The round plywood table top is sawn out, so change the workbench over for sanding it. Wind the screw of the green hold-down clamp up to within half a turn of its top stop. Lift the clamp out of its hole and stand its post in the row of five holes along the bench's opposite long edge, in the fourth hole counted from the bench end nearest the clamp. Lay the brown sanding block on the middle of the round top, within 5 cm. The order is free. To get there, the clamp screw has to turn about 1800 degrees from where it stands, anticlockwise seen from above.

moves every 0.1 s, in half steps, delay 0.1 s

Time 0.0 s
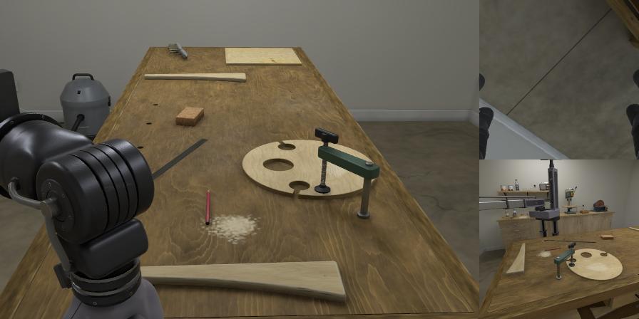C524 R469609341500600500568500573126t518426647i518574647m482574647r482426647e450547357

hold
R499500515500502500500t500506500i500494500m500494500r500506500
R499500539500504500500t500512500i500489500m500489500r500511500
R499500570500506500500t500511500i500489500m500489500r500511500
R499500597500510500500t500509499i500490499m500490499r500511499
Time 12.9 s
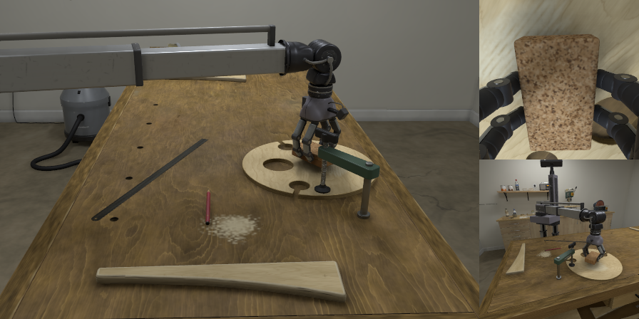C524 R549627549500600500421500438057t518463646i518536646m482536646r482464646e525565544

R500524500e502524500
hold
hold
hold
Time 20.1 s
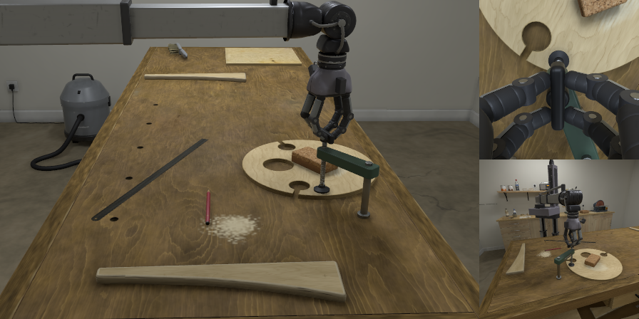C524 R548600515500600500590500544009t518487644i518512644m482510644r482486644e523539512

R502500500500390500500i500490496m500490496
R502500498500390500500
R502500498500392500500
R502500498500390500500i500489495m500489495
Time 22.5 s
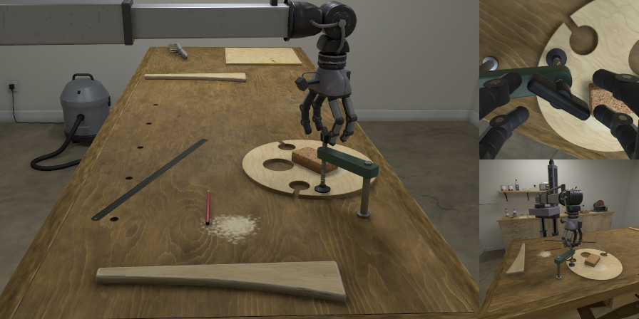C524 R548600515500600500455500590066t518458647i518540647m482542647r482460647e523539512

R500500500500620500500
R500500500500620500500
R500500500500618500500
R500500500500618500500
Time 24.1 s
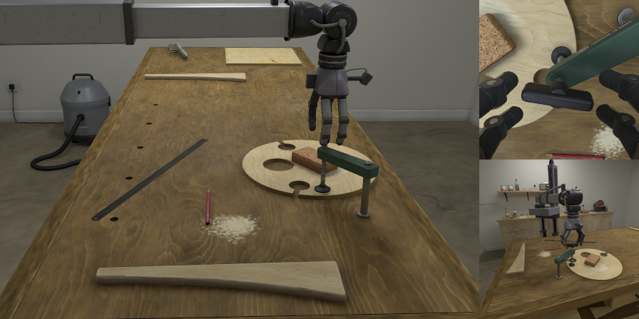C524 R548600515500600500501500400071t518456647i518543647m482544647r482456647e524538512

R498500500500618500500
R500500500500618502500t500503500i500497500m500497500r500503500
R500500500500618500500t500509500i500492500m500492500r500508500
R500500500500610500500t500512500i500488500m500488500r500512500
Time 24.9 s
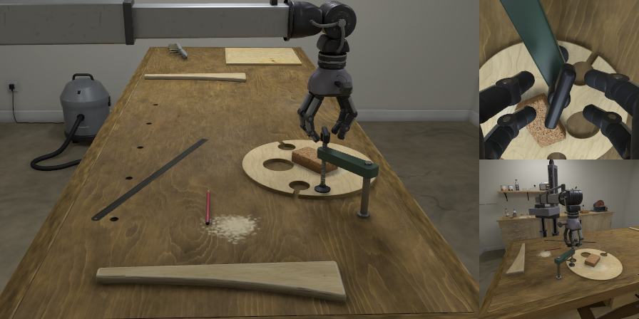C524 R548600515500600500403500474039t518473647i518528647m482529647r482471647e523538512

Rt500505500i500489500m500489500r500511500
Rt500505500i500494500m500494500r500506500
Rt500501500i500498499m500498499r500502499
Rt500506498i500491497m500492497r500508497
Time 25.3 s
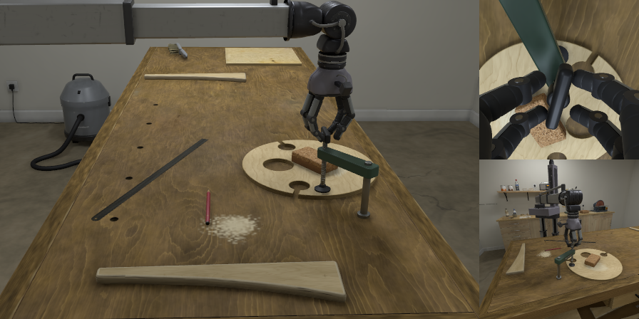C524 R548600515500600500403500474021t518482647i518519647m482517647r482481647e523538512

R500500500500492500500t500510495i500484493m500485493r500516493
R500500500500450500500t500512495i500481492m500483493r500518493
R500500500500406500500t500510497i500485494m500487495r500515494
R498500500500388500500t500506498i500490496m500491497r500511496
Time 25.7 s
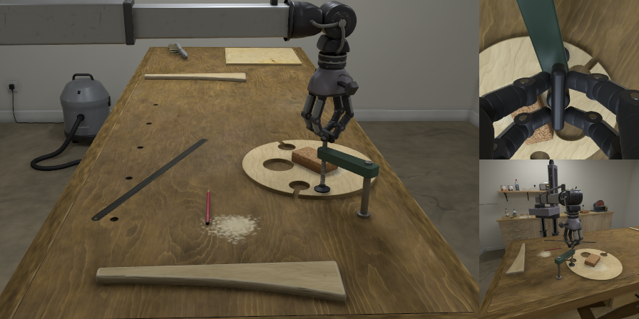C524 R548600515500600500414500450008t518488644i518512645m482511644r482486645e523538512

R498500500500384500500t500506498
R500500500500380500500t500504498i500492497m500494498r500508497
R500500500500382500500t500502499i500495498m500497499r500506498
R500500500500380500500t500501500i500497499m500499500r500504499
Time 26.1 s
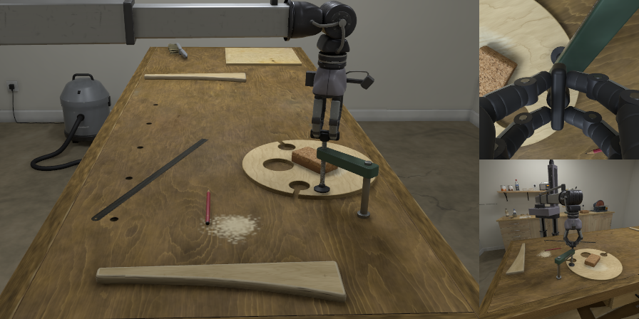C524 R548600515500600500483500401009t518488645i518512645m482511644r482486645e523538512

R498500500500380500500i500498500r500503499
R500500498500380500500m500499500
R500500498500380500500t500501500i500498500m500499500
R500500498500382500500i500499500m500501500r500502500
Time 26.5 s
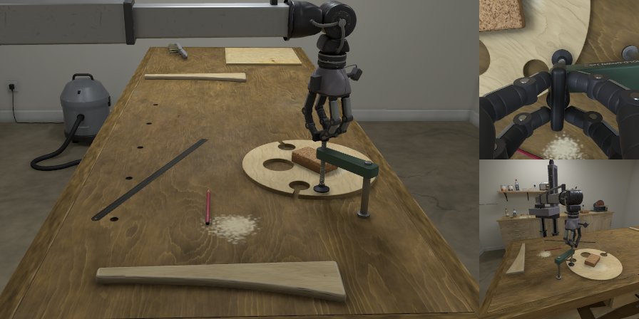C524 R548600515500600500567500425010t518487645i518513645m482511645r482485645e523538513

R502500500500382500500t500499500i500500499m500502501r500501500
R502500500500382500500i500501500r500500501
R502500500500382500500i500502500m500502501
R502500500500380500500i500499500m500501500r500502499
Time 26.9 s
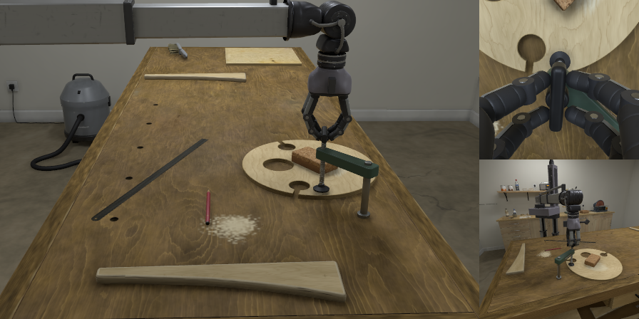C524 R548600515500600500600500505012t519486646i518514645m482513645r482483646e523538513

R502500500500382500500t500501499i500497499m500499499r500504498
R500500500500382500500t500498501i500501501m500503501r500501500
R500500500500382500500m500503501
R500500500500380500500i500502501
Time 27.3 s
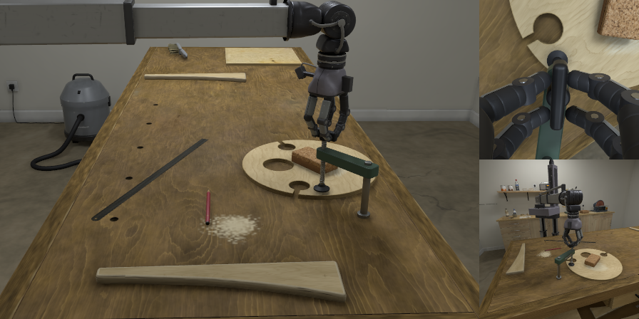C524 R548600515500600500559500581014t518485646i518515646m482514646r482483646e523538513

R500500500500382502500i500501501
R500500500500380502500r500502500
R500500500500382500500
R500500500500382500500r500503500
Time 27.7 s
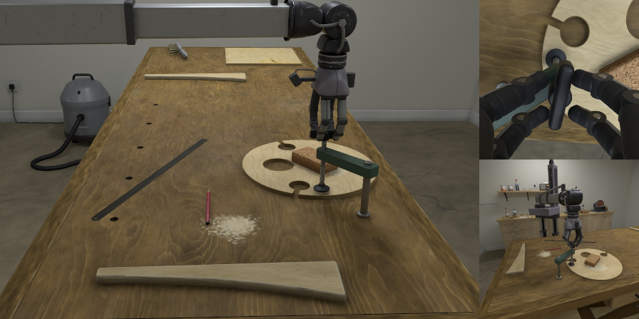C524 R548600515500600500474500596018t519484647i518518648m482516646r482483647e523538512

R500500500500382500500i500498499
R500500500500382500500i500497499
R500500500500388500500r500502499
R500500500500412500500i500496499
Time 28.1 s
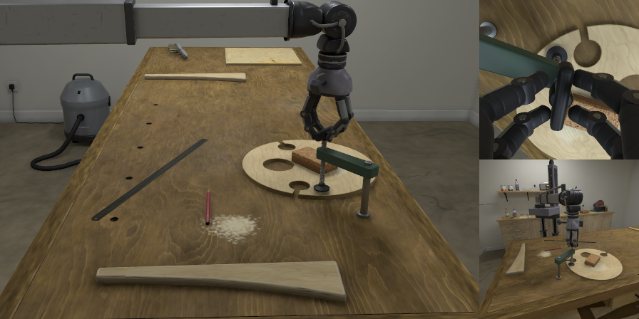C524 R548600515500600500409500541018t519484647i518518647m482516646r482484647e523538512

R500500500500440500500t500497500i500499499m500503500r500499499
R500500500500468500500t500492500i500506498m500508500r500491499
Rt500487500i500514498m500514500r500483499
Rt500483500i500520499m500517500r500481500
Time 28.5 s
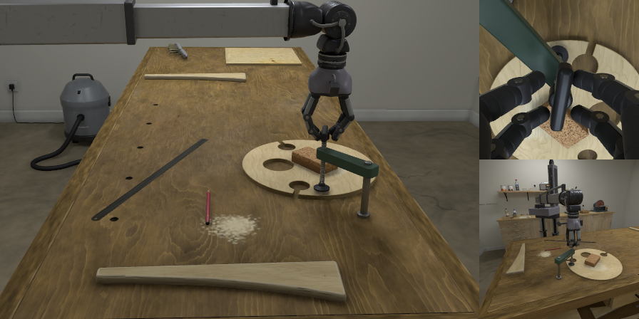C524 R548600515500600500400500503025t518479647i518520646m482520646r482481646e523538513

R500500500500504500500t500482500i500520500m500519500r500481500
R500500500500518500500t500485500i500516501m500516500r500485501
R500500500500538500500i500509501
R500500500500572498500
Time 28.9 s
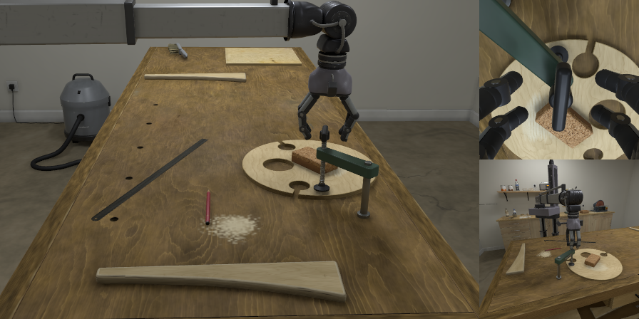C524 R548600515500600500401500513067t519459647i518542646m482540647r482459647e523538513

R500500500500602498500r500498500
R500500500500614500500
R500500500500616500500
R500500500500620500500
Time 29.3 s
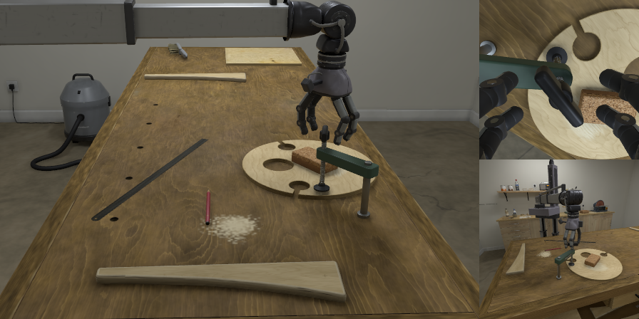C524 R548600515500600500437500577071t519457647i518544647m482543646r482456647e523538513

R500500500502620500500
R500500500502620500500
R500500500500620500500
R500500500500618500500
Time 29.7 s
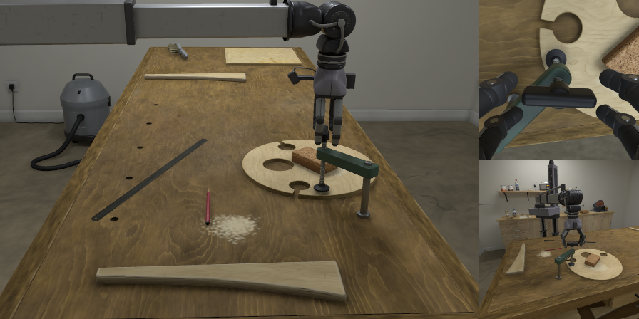C524 R548600515500600500521500598071t519456647i518544647m482544646r482456647e523538512

R500500500500620500500
R500500500500620500500
R500500500500620500500
R500500500500620500500
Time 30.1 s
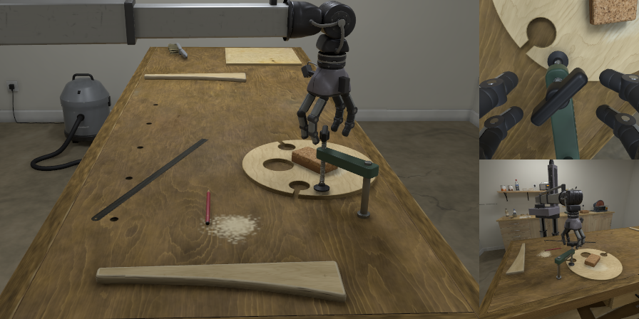C524 R548600515500600500590500544071t519456647i518544647m482544646r482456647e523538513

R500500500500618500500
R500500500502618500500
R500500500502618500500
R500500500500622500500
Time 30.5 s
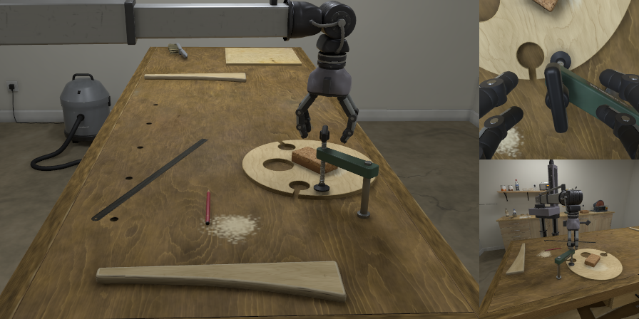C524 R548600515500600500591500458071t519456647i518544647m482544646r482456647e523538512

R500500500500622500500
R500500500500618500500
R500500498500618500500
R500500500500616500500
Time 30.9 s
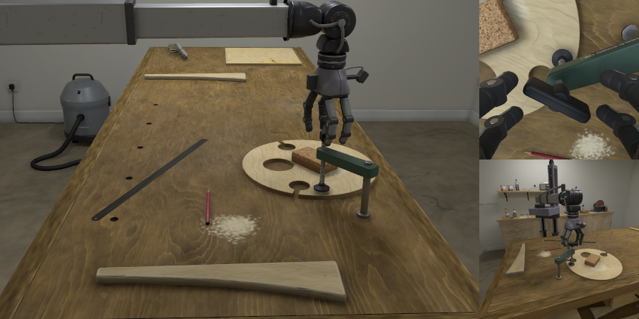C524 R548600515500600500523500403071t519456647i518544647m482544646r482456647e523538512

R500500500500618500500
R500500500500620500500
R500500500500618500500t500503500i500497500m500497500r500503500
R500500500500618500500t500508500i500492500m500491500r500508500
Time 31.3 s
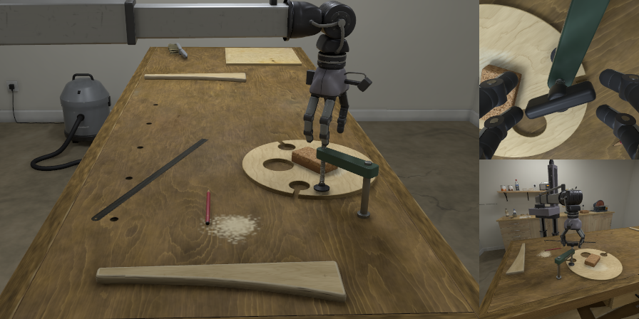C524 R548600515500600500431500428071t519457647i518543647m482543646r482457647e523538512

R500500500500612500500t500512500i500488500m500488500r500512500
R500500500500570500500t500512500i500488500m500488500r500512500
R500500500500524500500t500512500i500488500m500488500r500512500
Rt500512500i500488500m500488500r500512500
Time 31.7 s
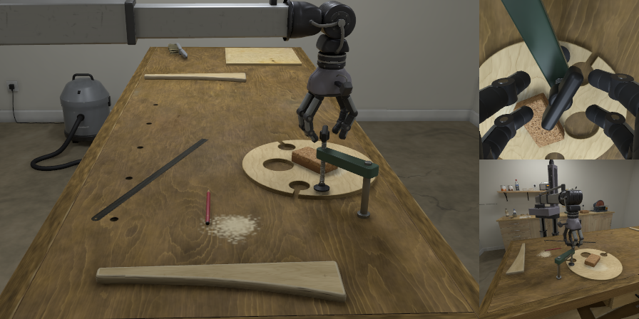C524 R548600515500600500403500474047t518469647i518532647m482532647r482468647e523538512

Rt500512500i500488500m500488500r500513500
Rt500502500i500498500m500498500r500503500
Rt500506497i500488496m500490496r500511496
Rt500516492i500474488m500476489r500525488
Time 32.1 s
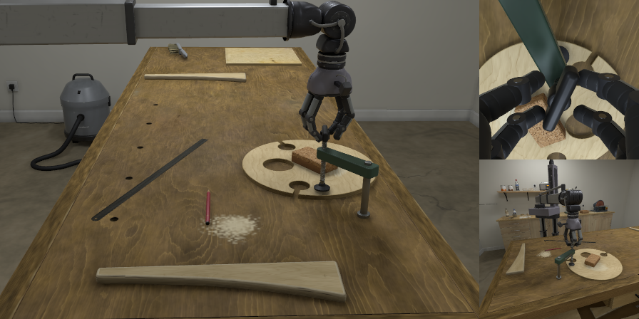C524 R548600515500600500403500474028t519479647i518523647m482522646r482478647e523538512

Rt500527486i500460478m500463479r500538478
Rt500522488i500466480m500469482r500533480
R500500500500478500500t500518490i500474484m500473484r500528483
R498498498500432500500t500517491i500474485m500474485r500528484
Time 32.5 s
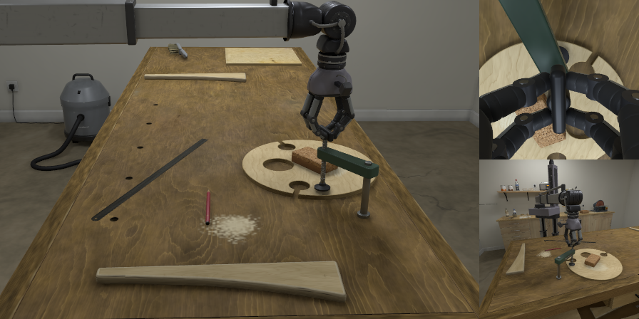C524 R548600515500600500404500472007t518488642i518511642m482511642r482488642e523538512

R497500497500396500500
R498500498500384500500
R500500500500382500500
R500500500500380500500
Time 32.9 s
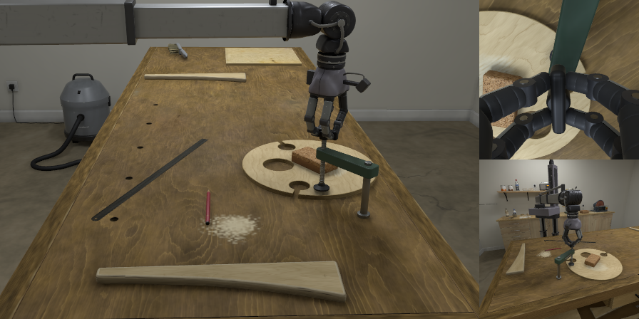C524 R548600515500600500450500413007t518488643i518511642m482511642r482488643e523538512

R500500500500382500500
R500500498500380500500
R500500498500382500500
R500500498500380500500
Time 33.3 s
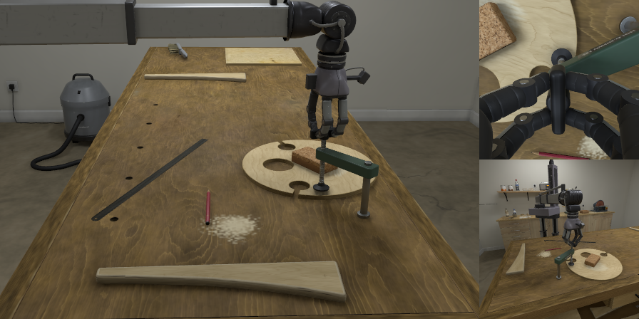C524 R548600515500600500536500407007t518488643i518511642m482510641r482488643e523538512

R502500500502382500500
R502500500502380500500
R502502498502380500500t500518490i500475485m500476486
R503502497502380498500
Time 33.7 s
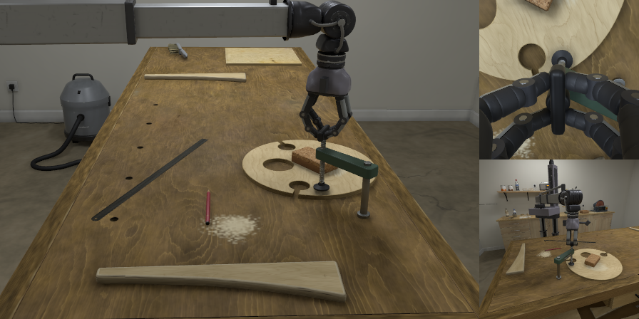C524 R547600515499600500595500470007t519488643i518511642m482510641r482488642e523538512

R503502497502384498500
R503502497502380500500
R505502497500380502500
R505502497502382500500m500476488
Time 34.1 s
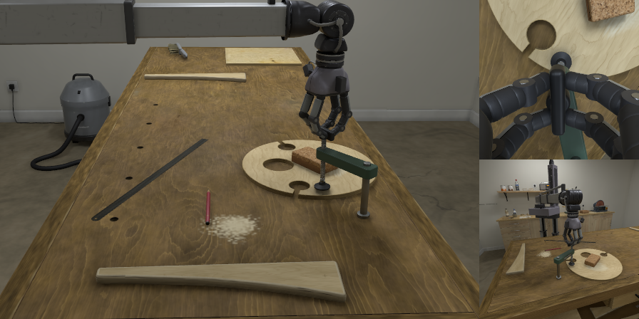C524 R547600515500600499584500555007t519488643i518511642m482510641r482488642e522538513

R505502497502380502500
R503502495502382502500
R505504497500380502500t500518490i500473484m500474486r500528484
R505504497500380502500
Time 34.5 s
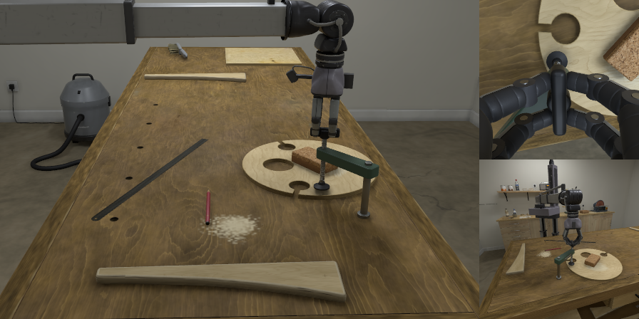C524 R547600515501600500509500600007t519489642i518511642m482511641r482489642e522538513

R505504497500382502500
R505502495500382502500
R503502497500380502500
R503504497500380502500t500518490i500472483m500473485r500528484
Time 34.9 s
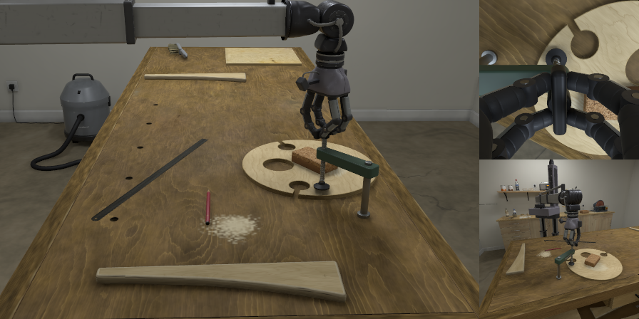C524 R547600515501600500428500570007t519489642i518511642m482511641r482489642e522538512

R503502497500396502500
R503504497500424500500
R502504498500454500500t500510495i500484492m500484492r500517492
R502504498500480500500t500501500i500498500m500498500r500502500
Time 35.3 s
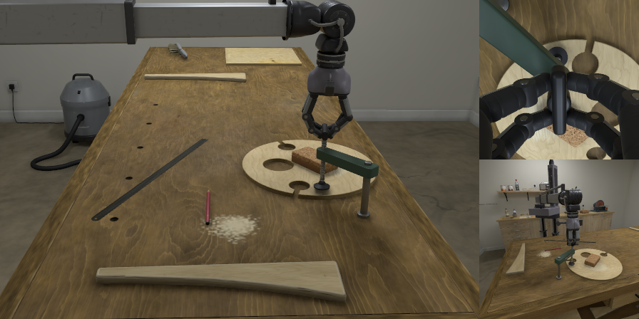C524 R548600515500600500400500509006t519489642i518511642m482511641r482488642e523538512

Rt500499500i500501500m500501500r500499500
Rt500499500i500501500m500501500
R502502500500508500500t500498500i500501500m500501500r500499500
R500500500500524500500t500497500i500501500m500502500r500498500
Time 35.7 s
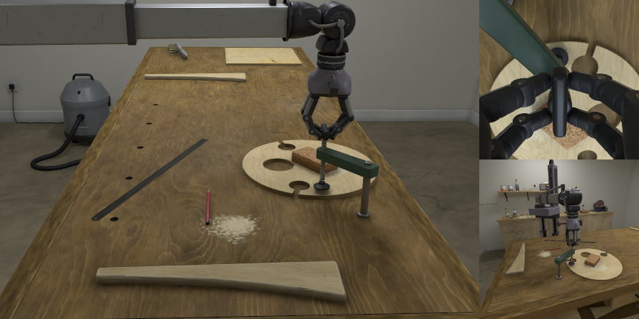C524 R548600515500600500400500504011t519487642i518514643m482513642r482486642e523539512

R500500500500550500500t500488502i500511502m500511502r500489502
R500500500500586500500t500478503i500519503m500522503r500482503
R500500500500610500500t500473503i500524503m500531503r500477503
R500500500500618500500t500480502i500521502m500523502r500479502
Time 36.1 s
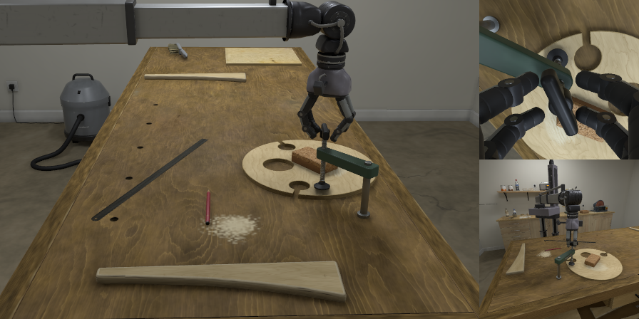C524 R548600514500600500414500551040t519471645i518526645m482528645r482474645e523538512

R500500500500618500500t500490501m500511501r500486501
R500500500500620500500r500492501
R500500500500620500500i500503500
R500500500502618500500
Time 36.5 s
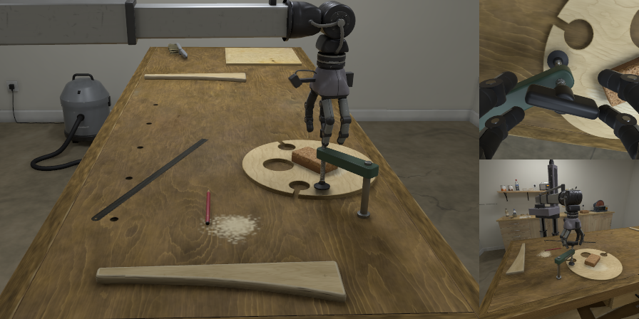C524 R548600514500600500486500599071t519456646i518543646m482544646r482457647e523538512

R500500500502620500500
R500500500500618500500
R500500500500616500500
R500500500500620500500
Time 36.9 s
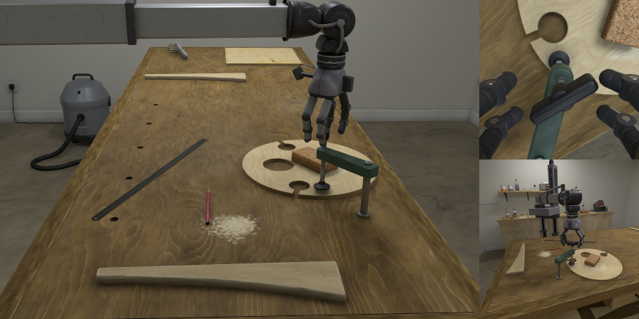C524 R548600515500600500569500573072t519456646i518543646m482544646r482456647e523538512

R500500500500618500500
R500500500500620500500
R500500500500618500500
R500500500500620500500
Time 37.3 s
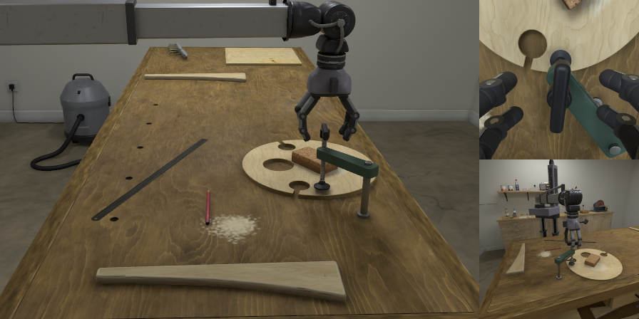C524 R548600515500600500600500492072t519456646i518543646m482544646r482456647e523538512

R500500500500618500500
R500500500500620500500
R500500500500622500500
R500500500500620500500
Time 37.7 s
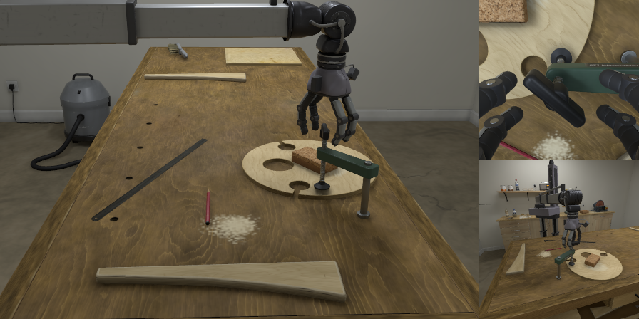C524 R548600515500600500556500417072t519456646i518543646m482544646r482456647e523538512

R500500500500620500500
R500500500500620500500
R500500500500618498500
R500500500500618498500
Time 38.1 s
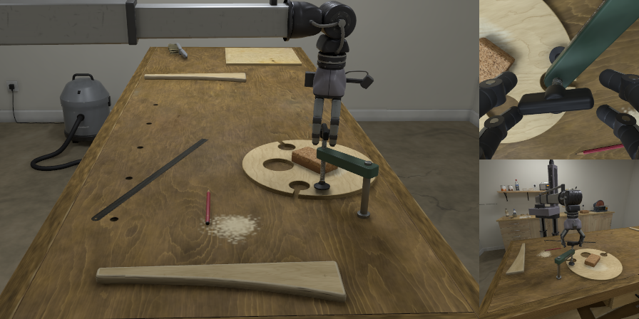C524 R548600515500600500470500405072t519456646i518543646m482544646r482456647e523538512

R500500500500618500500t500505500i500495500m500495500r500505500
R500500500500618500500
R500500500500598500500t500505500i500495500m500495500
R500500500500548500500t500505500i500495500m500495500r500505500
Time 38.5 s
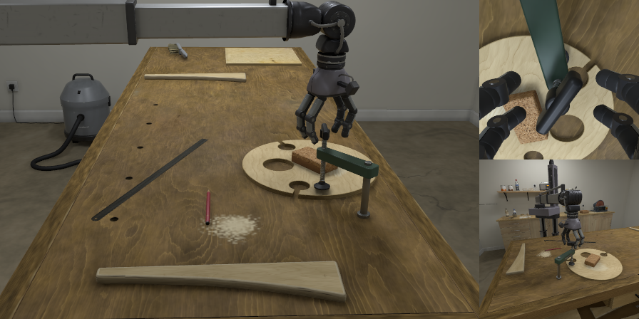C524 R548600514500600500407500462064t519460646i518540646m482540646r482460647e523538512

Rt500505500i500495500m500495500r500505500
Rt500501500i500499500m500499500r500501500
R500500500500500500500t500508499i500489498m500489498r500511498
Rt500502500i500498500m500498500r500502500
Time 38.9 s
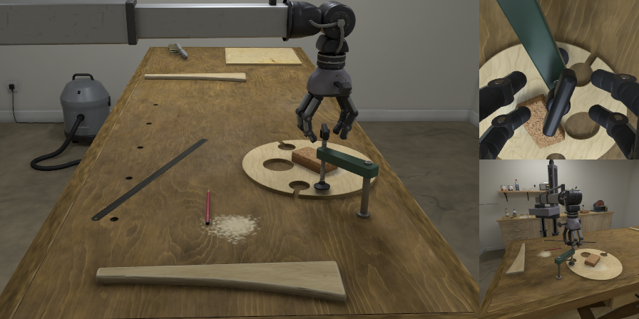C524 R548600514500600500403500474056t519464646i518536646m482536646r482464647e523538512

Rt500506499i500491499m500491499r500509498
R500498500t500498501i500503501m500503501r500497501
R500490500e502490500
R500482500e502482500
